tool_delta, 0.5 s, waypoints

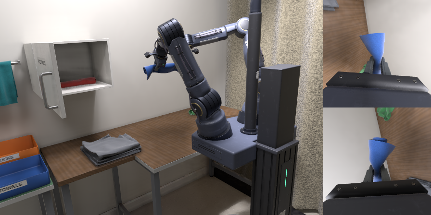R 80 193 1582, -27 64 72, 22 77 -61, 19. L -46 191 1535, -27 64 72, -22 -77 60, 19. Base. Camera 665, -2 28 96, 100 6 0

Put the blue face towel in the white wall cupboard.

R501500500501500500498 L499500500500500500498 B503552521
